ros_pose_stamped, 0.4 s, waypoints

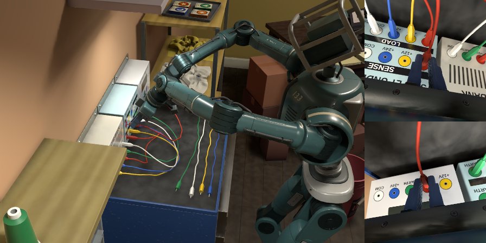R 665 -181 90, 60 -2 -80, 0 100 -2, 13. L 672 72 134, 57 0 -82, 0 100 0, 13. Base. Camera 319 1377 1082, 11 -81 -57, -99 -15 3
right_pose: {position: {x: 0.6646, y: -0.1805, z: 0.0899}, orientation: {x: -0.001, y: 0.949, z: -0.008, w: 0.316}}
right_gripper: {position: 0.0127}
left_pose: {position: {x: 0.6723, y: 0.0719, z: 0.1338}, orientation: {x: 0.002, y: 0.954, z: 0.000, w: 0.301}}
left_gripper: {position: 0.0126}
base: {forward: 0.0000, left: 0.0000, turn_left: 0.000}

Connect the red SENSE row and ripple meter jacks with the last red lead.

right_pose: {position: {x: 0.6851, y: -0.1822, z: 0.0892}, orientation: {x: -0.001, y: 0.944, z: -0.008, w: 0.331}}
right_gripper: {position: 0.0000}
left_pose: {position: {x: 0.6929, y: 0.0738, z: 0.1323}, orientation: {x: 0.000, y: 0.950, z: -0.002, w: 0.313}}
left_gripper: {position: 0.0000}
base: {forward: -0.0003, left: 0.0000, turn_left: 0.000}
